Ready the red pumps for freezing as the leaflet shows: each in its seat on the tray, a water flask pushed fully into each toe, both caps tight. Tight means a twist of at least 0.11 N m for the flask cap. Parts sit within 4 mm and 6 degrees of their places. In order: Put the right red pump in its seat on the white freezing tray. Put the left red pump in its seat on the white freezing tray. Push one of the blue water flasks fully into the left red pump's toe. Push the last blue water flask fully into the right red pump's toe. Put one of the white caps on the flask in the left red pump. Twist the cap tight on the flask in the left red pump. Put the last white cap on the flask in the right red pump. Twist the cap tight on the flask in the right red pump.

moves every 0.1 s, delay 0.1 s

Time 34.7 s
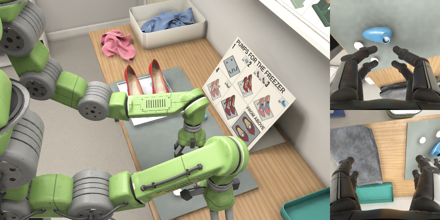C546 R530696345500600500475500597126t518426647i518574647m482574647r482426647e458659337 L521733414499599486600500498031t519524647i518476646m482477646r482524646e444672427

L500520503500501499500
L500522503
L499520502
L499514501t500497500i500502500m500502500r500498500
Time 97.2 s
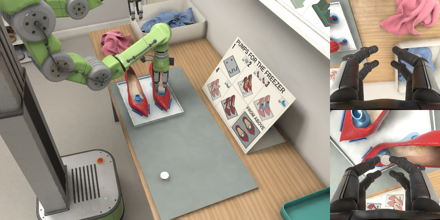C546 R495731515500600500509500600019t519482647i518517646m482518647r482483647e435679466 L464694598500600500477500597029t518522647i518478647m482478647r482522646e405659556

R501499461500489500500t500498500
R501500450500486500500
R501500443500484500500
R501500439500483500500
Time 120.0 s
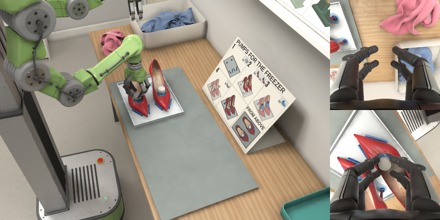C546 R468737506500600501400500509020t518482647i518518647m482518646r482482646e414681451 L464694597500600500477500597029t518522647i518478647m482478647r482522646e405659556

R499500499500445500500
R500500500500445500500
R500500499500446500500
R499499499500446499500
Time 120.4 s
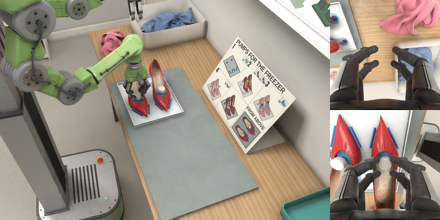C546 R469737506500600500417500444020t518482647i518518647m482518646r482482646e414680451 L464694597500600500477500597029t518522647i518478647m482478647r482522646e405659556

R499499499500446499500
R499500499500446499500
R499500499500446500500
R499500499500446500500
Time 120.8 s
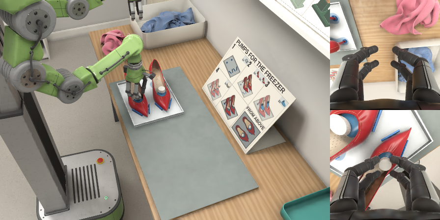C546 R468737506500600500488500401020t518482647i518518647m482518646r482482646e414678451 L464694597500600500477500597029t518522647i518478647m482478647r482522646e405659556

R499500499500445500500
R499500499500445500500
R500500500501446500500
R499502499501447500500
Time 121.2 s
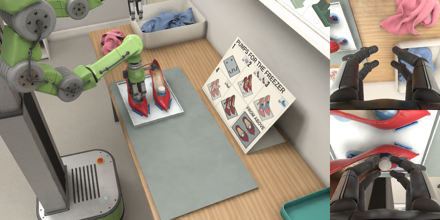C546 R468737506500600500553500415020t518482647i518518647m482518646r482482646e414675451 L464694597500600500477500597029t518522647i518478647m482478647r482522646e405659556

R499504499500454500500
R500504499500464499500t500503500i500497500m500498500r500502500
R499503499500480499500t500505500i500495500m500495500r500505500
R499501499t500505500i500495500
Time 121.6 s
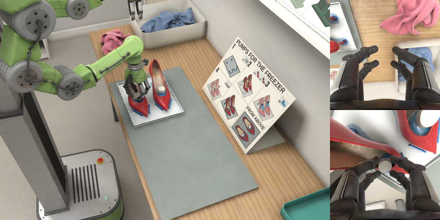C546 R468739506500600500591500460018t518484647i518517647m482517646r482483646e413675451 L464694597500600500477500597029t518522647i518478647m482478647r482522646e405659556

R499500500501499500500t500505500i500495500m500495500r500505500
Rt500505500i500495500m500495500r500505500
Rt500505500i500495500m500499500r500505500
Rt500502499i500497499m500497499r500503499e502491502
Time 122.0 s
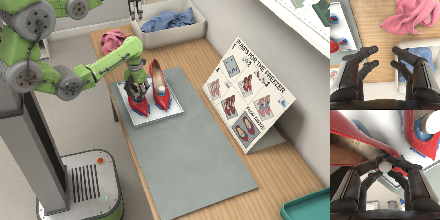C546 R468739506500600501593500462007t518489647i518512647m482513647r482488647e413675451 L464694597500600500477500597029t518522647i518478647m482478647r482522646e405659556

Rt500505497i500492496m500491496r500508496e501492501
Rt500506496i500490495m500489495r500509495
R500500499500500500500t500505498i500493497m500492497r500506497
hold
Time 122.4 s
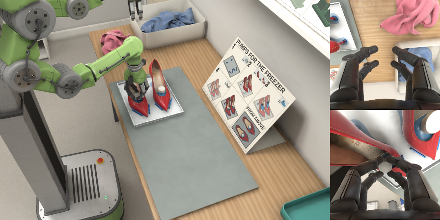C546 R468739506500600501592500462004t519491646i518510646m482512646r482489646e414673451 L464694597500600500477500597029t518522647i518478647m482478647r482522646e405659556

R499499499m500494498r500506498
hold
R499499499500503500500
R499500499500518500500
R499501499500534500500
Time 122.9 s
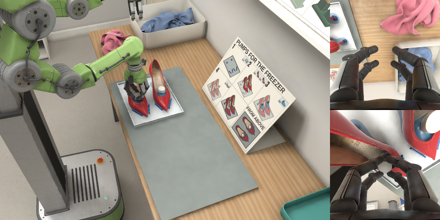C546 R468739506500600500589500453004t519490646i518510646m482512646r482489646e413673451 L464694597500600500477500597029t518522647i518478647m482478647r482522646e405659556

R499501499500546500500
R499501499500550500500t500504498i500493497m500492497r500507497
R499501499500552500500t500505498i500492497r500508497
R499501499500552500500t500506497i500491496m500490496r500509496
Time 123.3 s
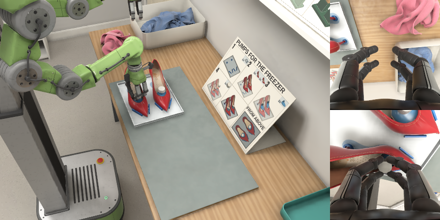C546 R468740506500600500540500408003t519491646i518510646m482511646r482489646e413675451 L464694597500600500477500597029t518522647i518478647m482478647r482522646e405659556

R499501499500553500500
R499500500500553500500
R499500500500552501500
R499500500500552500500
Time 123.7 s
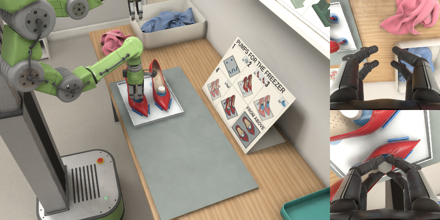C546 R468740506500600500476500403002t519492645i518509645m482511646r482489646e414677451 L464694597500600500477500597029t518522647i518478647m482478647r482522646e405659556

R500500499500552500500
R500500499500552500500
R499500499500552500500
R499501499500553500500
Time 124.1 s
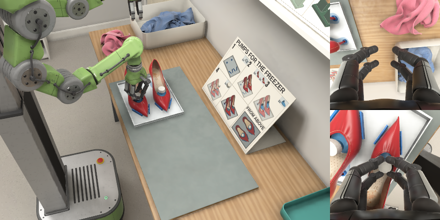C546 R468740506500600500412500452001t519492645i518509645m482511646r482489645e413679451 L464694597500600500477500597029t518522647i518478647m482478647r482522646e405659556

R500501499500553500500
R500500499500552500500
R499501499500552500500
R499501499501551501500
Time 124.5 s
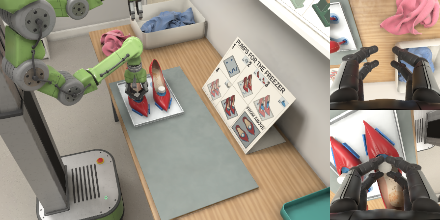C546 R468740506501600500401500515001t519492645i518509645m482511646r482489645e414681451 L464694597500600500477500597029t518522647i518478647m482478647r482522646e405659556

R499501499501549501500
R499501499500544500500
R499500499500528500500
hold
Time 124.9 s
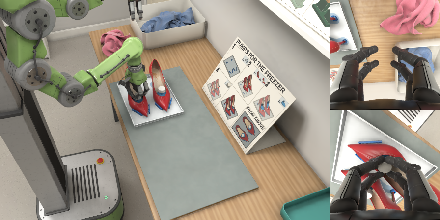C546 R468740506501600500432500573000t519492645i518507645m482511646r482490645e414683451 L464694597500600500477500597029t518522647i518478647m482478647r482522646e405659556

R499500498500502500500
hold
R499500498500501500500
R499501499500506501500
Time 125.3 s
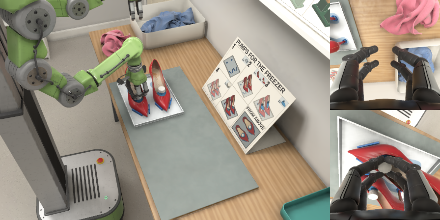C546 R469740506501600501433500575000t519492645i518507645m482511646r482490645e413683451 L464694597500600500477500597029t518522647i518478647m482478647r482522646e405659556

R499501499500511501500
R498500498500509500500
R498500498
hold
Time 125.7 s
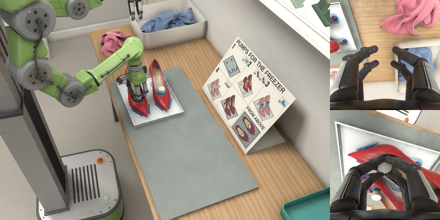C546 R469740506500600501441500581000t519492645i518507645m482511646r482490645e413683451 L464694597500600500477500597029t518522647i518478647m482478647r482522646e405659556

hold
R499500499500503500500t499504499i500495498m500492497r500507498
R499500499500506501500t499500500i500499500m500496499r500504500
R498500499500508501500t499497501i500504502m500500501r500499501
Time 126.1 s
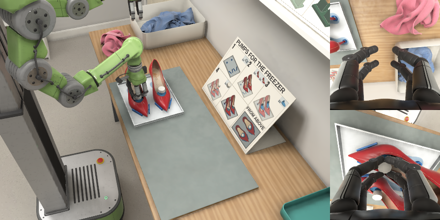C546 R469740506500600501444500583000t519491646i518507645m482511646r482490645e414683451 L464694597500600500477500597029t518522647i518478647m482478647r482522646e405659556

R498500498500508500500t499496501i500505502m500502501r500498501
R498500498500508500500i500505502r500497501
R499499499500507500500i500505502
R500499499500505500500t500498500i500504501
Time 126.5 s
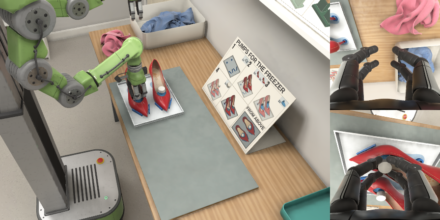C546 R468740506500600500453500589009t518487647i518512647m482514647r482487647e414683451 L464694597500600500477500597029t518522647i518478647m482478647r482522646e405659556

Rt500499500
Ri500500499m500499499
Ri500499499
hold
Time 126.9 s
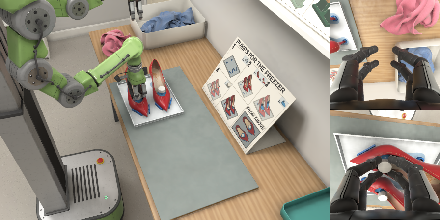C546 R468740506500600500455500589011t518486647i518514647m482513646r482487647e414683451 L464694597500600500477500597029t518522647i518478647m482478647r482522646e405659556

R499499500500497500500t500501500i500499500
R499499500500495500500t500497500i500503500m500503500r500496500
R499499499500496500500t500495500m500504500r500495500
Ri500503500r500494500
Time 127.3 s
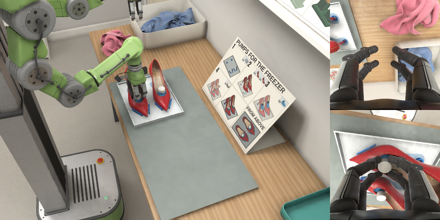C546 R468740506500600500451500587015t518484647i518515647m482515646r482484647e414683451 L464694597500600500477500597029t518522647i518478647m482478647r482522646e405659556

R499499499t500498500r500498500
R500498499t500501500
R500493499r500501500
R499487499
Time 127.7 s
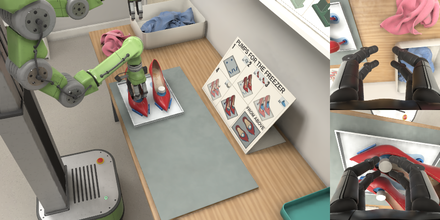C546 R468739506500600500451500587018t518483647i518517647m482517646r482482647e414683451 L464694597500600500477500597029t518522647i518478647m482478647r482522646e405659556

R499478500r500501500
R499470499t500497500i500503500m500503500r500498500
R499461499t500492500i500509500m500508500r500492500
R499455499t500486500i500514500m500514500r500487500
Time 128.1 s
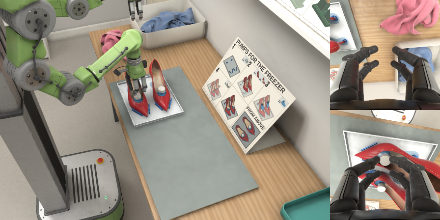C546 R468727506500600501451500587023t518480647i518519647m482519646r482481647e414680452 L464694597500600500477500597029t518522647i518478647m482478647r482522646e405659556

R499452499t500483500i500517500m500517500r500483500
R499452499t500486500i500515500m500515500r500485500
R500458500
R500466500i500505500
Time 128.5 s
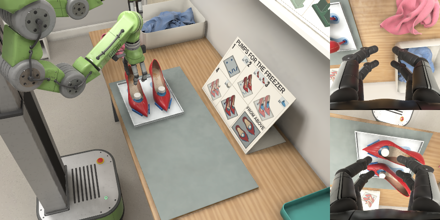C546 R468708506500600501451499587057t518463647i518536647m482536646r482464647e416671454 L464694597500600500477500597029t518522647i518478647m482478647r482522646e405659556

R499481499
hold
R499499499
hold
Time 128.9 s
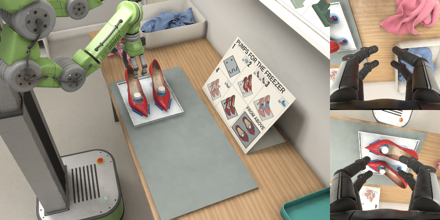C546 R468704506500600500451500587060t518462647i518538647m482538646r482462647e417668454 L464694597500600500477500597029t518522647i518478647m482478647r482522646e405659556

hold
hold
hold
hold
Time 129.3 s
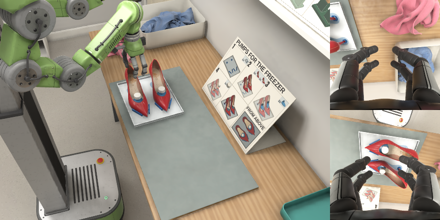C546 R468703506500600500451500587060t518462647i518538647m482538646r482462647e417668455 L464694597500600500477500597029t518522647i518478647m482478647r482522646e405659556

hold
hold
hold
hold
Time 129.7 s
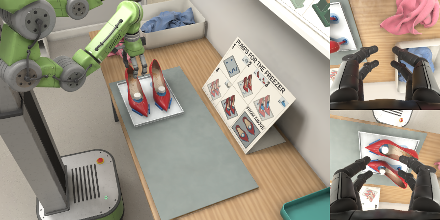C546 R468703506500600500451500587060t518462647i518538647m482538646r482462647e417668455 L464694597500600500477500597029t518522647i518478647m482478647r482522646e405659556

done
